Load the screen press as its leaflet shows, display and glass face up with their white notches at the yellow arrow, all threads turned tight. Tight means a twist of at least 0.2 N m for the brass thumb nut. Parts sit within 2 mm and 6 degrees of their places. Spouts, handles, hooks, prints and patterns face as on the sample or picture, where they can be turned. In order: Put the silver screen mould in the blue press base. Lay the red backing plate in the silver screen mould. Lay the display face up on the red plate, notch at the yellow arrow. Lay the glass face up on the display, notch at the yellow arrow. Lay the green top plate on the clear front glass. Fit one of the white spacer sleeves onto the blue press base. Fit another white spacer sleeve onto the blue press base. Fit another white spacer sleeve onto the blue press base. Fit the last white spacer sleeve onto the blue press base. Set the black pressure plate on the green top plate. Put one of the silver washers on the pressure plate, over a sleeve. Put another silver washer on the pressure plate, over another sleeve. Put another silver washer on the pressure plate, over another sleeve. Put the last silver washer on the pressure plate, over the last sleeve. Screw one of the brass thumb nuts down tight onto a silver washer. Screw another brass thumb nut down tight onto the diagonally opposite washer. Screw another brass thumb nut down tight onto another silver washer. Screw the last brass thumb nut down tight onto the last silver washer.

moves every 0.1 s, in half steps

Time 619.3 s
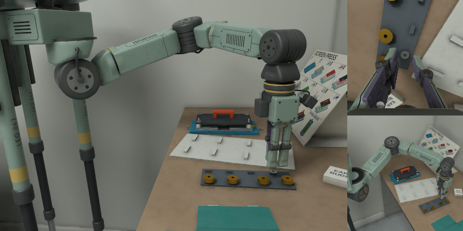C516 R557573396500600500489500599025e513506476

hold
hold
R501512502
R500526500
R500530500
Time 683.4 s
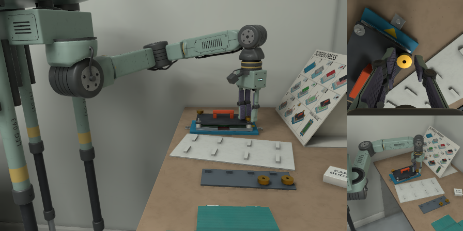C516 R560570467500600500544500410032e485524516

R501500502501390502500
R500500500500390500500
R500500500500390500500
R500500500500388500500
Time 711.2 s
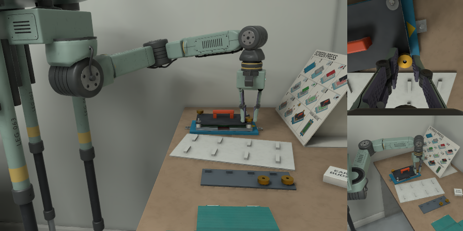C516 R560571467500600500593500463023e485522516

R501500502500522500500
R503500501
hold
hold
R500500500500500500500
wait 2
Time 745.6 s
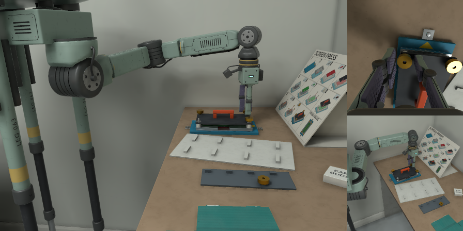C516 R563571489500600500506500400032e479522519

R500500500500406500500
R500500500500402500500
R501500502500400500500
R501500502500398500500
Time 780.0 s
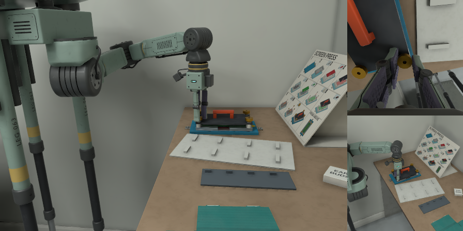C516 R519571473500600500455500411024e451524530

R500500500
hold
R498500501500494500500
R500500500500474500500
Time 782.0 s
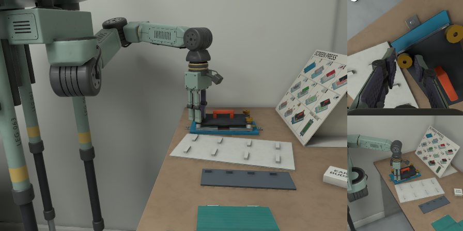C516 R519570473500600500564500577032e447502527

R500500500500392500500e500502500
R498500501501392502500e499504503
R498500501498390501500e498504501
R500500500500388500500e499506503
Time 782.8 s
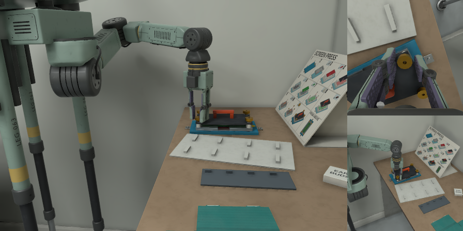C516 R519571473499600500412500548032e446501526

R500500500500388500500e501504502
R499500498500388500500
R500500500501394502500
R500498500501412502500e499490496
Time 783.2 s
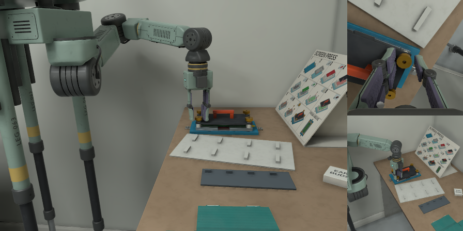C516 R519571473500600500403500477032e446497525

R500500500500434500500e502518506
R500502500500464500500
R500500500500488500500
R502500499500498500500
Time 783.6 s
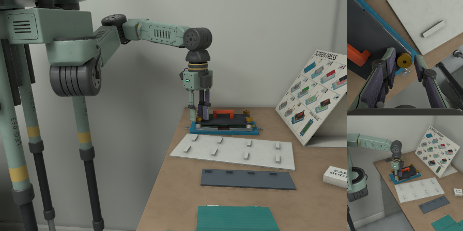C516 R519571473499600500420499440032e446499526

hold
R500500500
R498500501500500500486
R500500500500502500500
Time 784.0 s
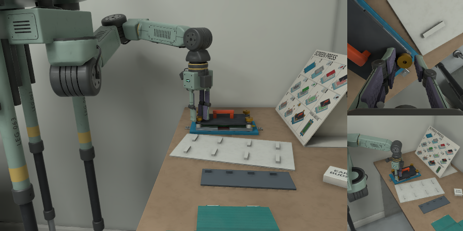C516 R519571473500600500420499440032e446499526

R500500500500506500500
R500500500500526500500
R499500498500550500500
R499500498500578500500e501532512
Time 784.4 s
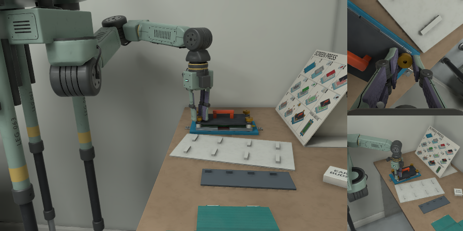C516 R519571473500600500410500457024e447501526

R499500498499596498491
R499500498500580500500
R499500498500552500500
R499500498498540501500
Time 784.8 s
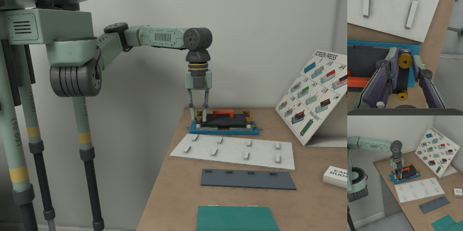C516 R519571473500600500401500511023e447507528

R499500498498538501500
R497500499500536500500
R497500499500542500500
R497500499500568500500
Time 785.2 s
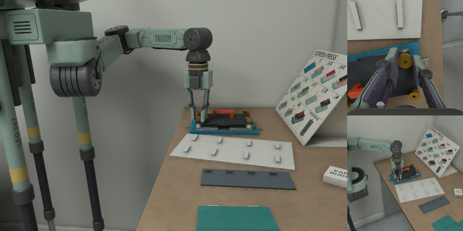C516 R519571473500600500408500540023e448509529

R500500500498596501500e506536508
R500500500498608501500
R500500500499608498500
R500500500499610498500
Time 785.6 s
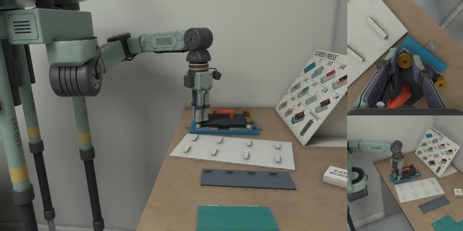C516 R519571473500600500461500592023e449516530

R500500500500612500500
R500500500500610500500
R500500500497610499500e506532501
R500500500497610499500e500508500
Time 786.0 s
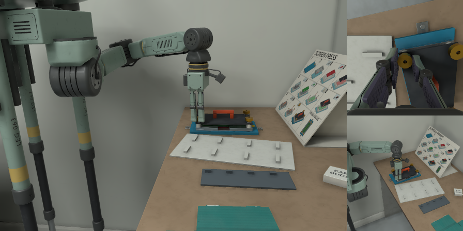C516 R519571473500600500542500591023e451522530

R500500500500606500500e496488501
R501500502500580500500
R501500502500554500500
R501500502500538500500
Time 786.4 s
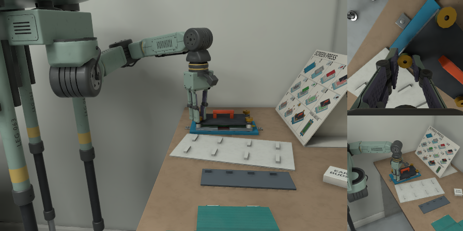C516 R519571473500600500587501549023e451522530

R501500502500536500500
R501500502500536500500
R501500502500542500500
R503500501500566500500e496482501
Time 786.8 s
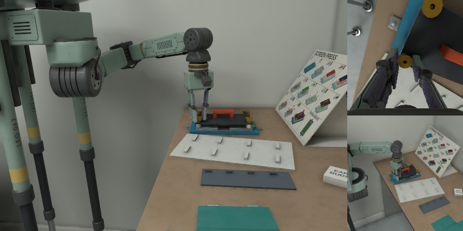C516 R519571473500600500597500522023e451524530

R503500501500594500500
R502500499499606498500
R502500499499612498500e500508500
R502500499499610498500e496480498
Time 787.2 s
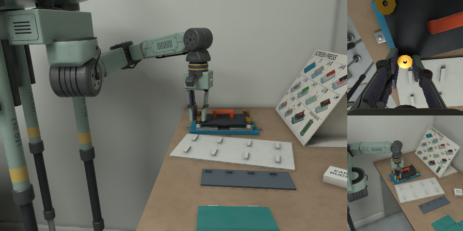C516 R519571473499600500586500449023e451523530

R502500499499612498500
R502500499499612498500
R502500499499604498500e498504501
R502500499497580499500e494480499
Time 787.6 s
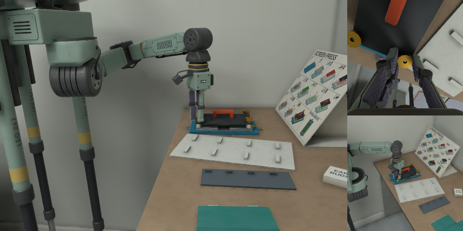C516 R519571473499600500520500402023e451522530

R502500499497550499500
R502500499499540498500
R502500499499538498500
R501500497499536498500
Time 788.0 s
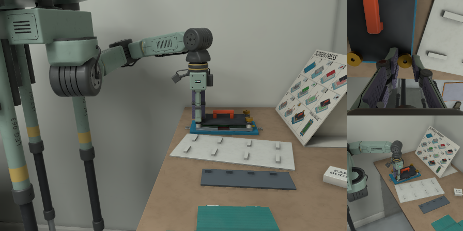C516 R519571473499600500486500401023e451521530

R501500497499538498500
R501500497497546499500
R499500498498550501510
R501500497498534501509
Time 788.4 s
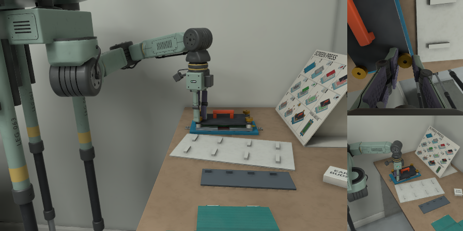C516 R519571473499600500454500411025e451524530

hold
R500500500499502498500
R499500503499496498500
R500500500500476500500
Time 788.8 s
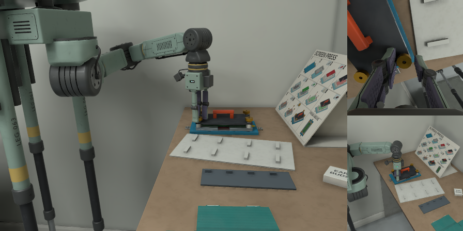C516 R519571473500600499450499413032e451525531

R500500500501450502500
R500500500500426500500
R502500499500408500500
R502500499500398500500
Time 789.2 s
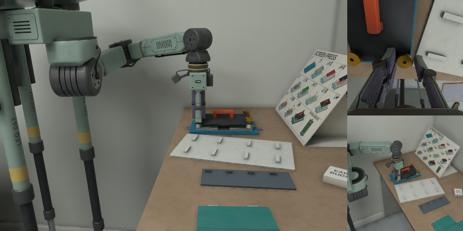C516 R519571473500600500501500400032e450521530

R502500499500398500500
R500500500500398500500
R501498502500396500500e494464495
R501500502501396502500
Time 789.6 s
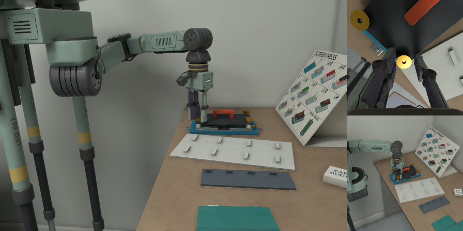C516 R520571473500600500570500429032e449514530

R500500500500398500500
R500500500500396500500
R499500503500398500500
R501500502500396500500
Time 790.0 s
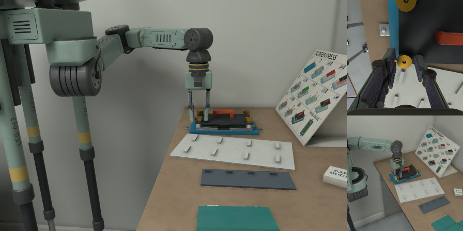C516 R520571473500600500600500499032e448508528

R500498500500396500500
R500498500500396500500
R498500501500398500500e495486496
R498500501500398500500e497500499
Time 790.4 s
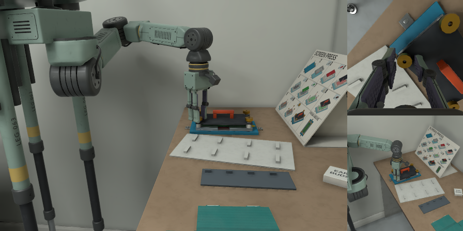C516 R520571473500600500578500563032e447502527

R500500500500398500500e497498499
R500500500500396500500e499508503
R500500500500396500500
R498500501500396500500e500500500
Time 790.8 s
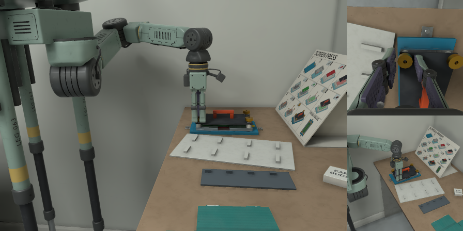C516 R519571473500600500502500600032e447502527

R498500501500398500500e501508502
R500500500500398500500
R500500500501398502500e501504502
R499500498501396502500
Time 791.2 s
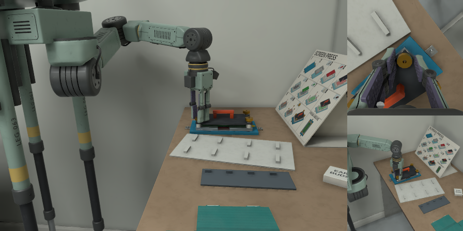C516 R519571473500600500431500573032e447502527

R499500498500402500500e498490497
R500500500500418500500e499512506
R500500500500438500500
R500500500500464500500e501506502
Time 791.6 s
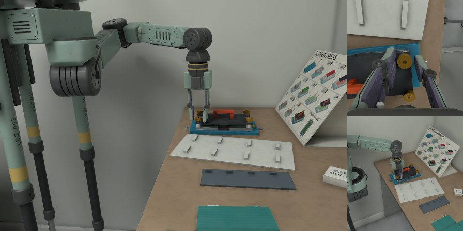C516 R519571473500600499403500524032e447502527

hold
hold
hold
R500502500500502500480
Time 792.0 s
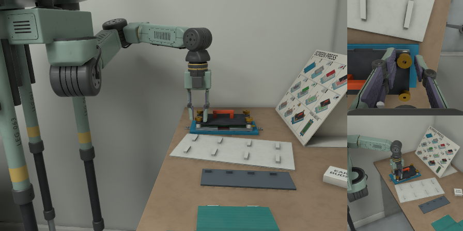C516 R519571473500600500401500514032e447503527

R500500500500506500500
R500500500500526500500
R500500500500550500500
R500500500500578500500
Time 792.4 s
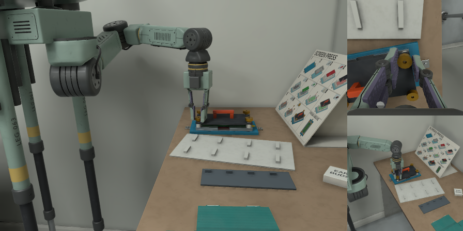C516 R519571473500600500409500541024e447505528

R501500502500600500500
R501500502500606500500
R501500502500608500500
R500500500499608498500
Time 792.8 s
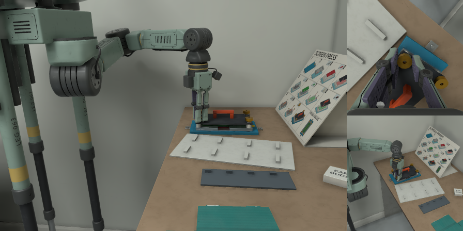C516 R519571473500600500465500594023e448511529

R502500499497610499500
R502500499498606501500e509540506
R502500499499600498500
R502500499499586498500
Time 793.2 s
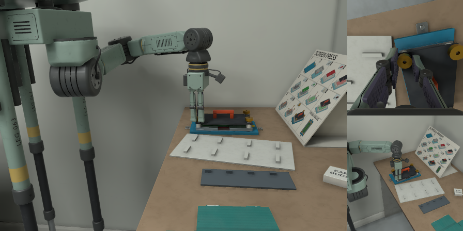C516 R519571473500600500540500592023e450519530

R502500499497576499500
R502500499498570501500
R502500499500568500500
R502500499499568498500
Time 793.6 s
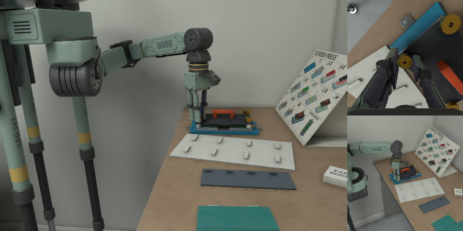C516 R519571473499600500582500558023e451522530

R502500499499568498500
R502500499500568500500e497482499
R502500499500568500500
R502500499500568500500
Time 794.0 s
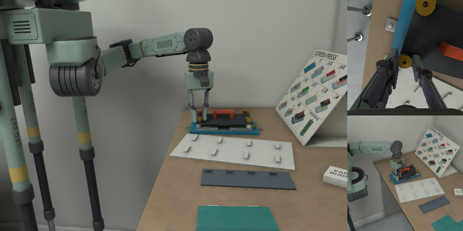C516 R519571473500600500599500510023e451522530

R502500499497570499500
R502500499497570499500
R502500499500570500500e501504502
R500500500500570500500e494474499
